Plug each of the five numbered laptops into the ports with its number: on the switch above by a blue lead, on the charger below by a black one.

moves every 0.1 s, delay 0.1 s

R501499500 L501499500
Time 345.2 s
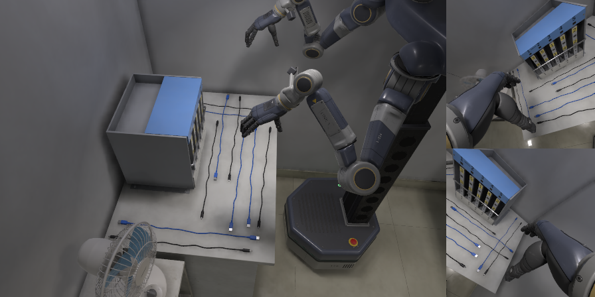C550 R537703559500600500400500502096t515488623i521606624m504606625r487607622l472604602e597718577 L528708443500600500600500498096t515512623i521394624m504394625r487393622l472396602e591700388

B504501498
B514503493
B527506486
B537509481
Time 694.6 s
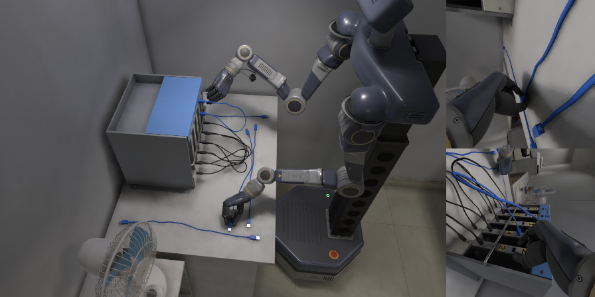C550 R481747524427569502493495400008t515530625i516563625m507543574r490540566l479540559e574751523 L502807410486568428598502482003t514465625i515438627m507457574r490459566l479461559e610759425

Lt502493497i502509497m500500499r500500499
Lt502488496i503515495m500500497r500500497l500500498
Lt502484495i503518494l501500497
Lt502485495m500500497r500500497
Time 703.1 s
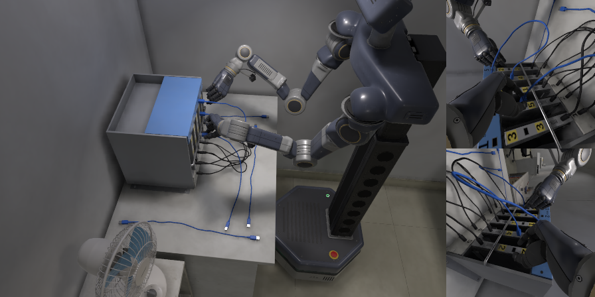C550 R480747524427569502493495400008t515530625i516563625m507543574r490540566l479540559e574752523 L479752478433573509488502401002t515464625i515439626m506455564r490457557l478459552e572752451

L498498499500500499500
L494497498499501498500
L494497499
L496498500
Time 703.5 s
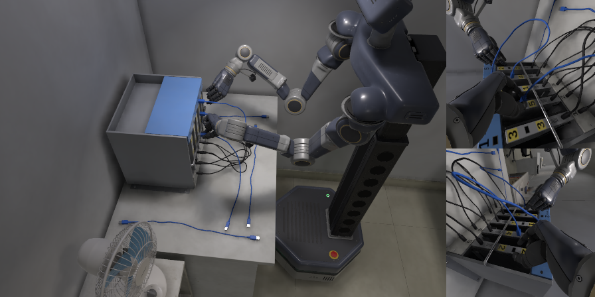C550 R480747524427569502493495400008t515530625i516563625m507543574r490540566l479540559e574752523 L477751478434575509487501401002t515464625i515439626m507455564r490457557l478459552e569750452

L496499500e496496505
L496499500
L497499501
L496499500
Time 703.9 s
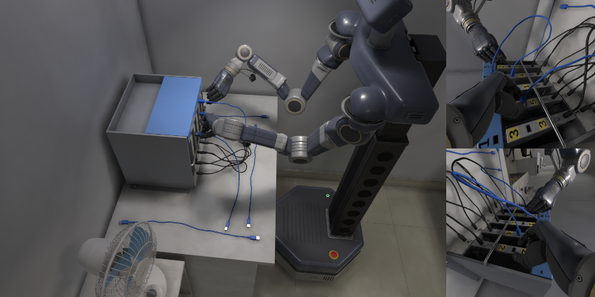C550 R481747524427569502493495400008t515530625i516563625m507543574r490540566l479540559e574752523 L475751478434575509487501401002t515464625i515439626m507455564r490457557l478459552e568749454

hold
Li501510497m500500501l501500501
Lt500491497i502511496m499500500l501500500
Lt500489497i502513496m500500499r500500499
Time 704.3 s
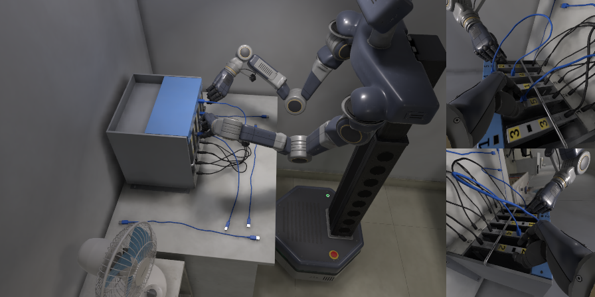C550 R481747524427569502493495400008t515530625i516563625m507543574r490540566l479540559e574752523 L475751479434575509487501401001t515464625i515440626m506455565r490457557l478459552e567748454

Lt500487496i502513496l500499499
Lt500486495i502514495
Lt501484494i503516494m500500499
hold
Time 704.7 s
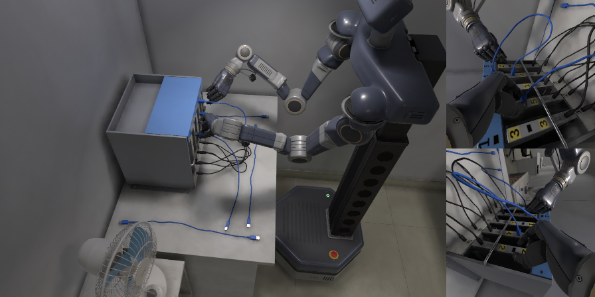C550 R481747524427569502493495400008t515530625i516563625m507543574r490540566l479540559e574752523 L475751479434575509487501401001t515464624i516440626m507455563r490457557l478458551e567748454

Lt501482493i503518493
L498500499500501500500t502479492i503521492
L496500499500502500500t502478491i503522491
L495499499500502501500r499500499
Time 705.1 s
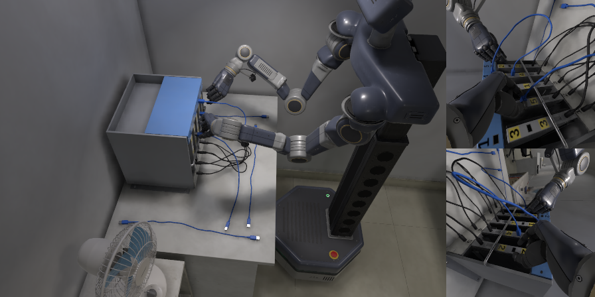C550 R481747524427569502493495400008t515530625i516563625m507543574r490540566l479540559e574752523 L474751478434575510486501401000t515463624i516440626m506455563r490457557l478458551e566748454

L494499499500503501500
L494499499500503500500
L494499499500502500500
L493500499500502501500
